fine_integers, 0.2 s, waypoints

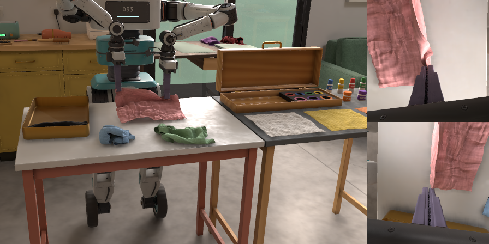R 343 -77 113, 0 1 -100, 100 2 0, 2. L 341 140 70, 0 0 -100, -100 -1 0, 2. Base. Camera 2111 -300 618, -90 27 -35, 27 96 3
34250,-7670,11303,-21986,-22384,-123,188,34117,13968,6968,22271,-22095,-2,234,0,0,0

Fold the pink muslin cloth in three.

34640,-7724,10500,-21699,-22087,727,0,34280,14142,6466,22763,-21056,-558,0,1,3,2
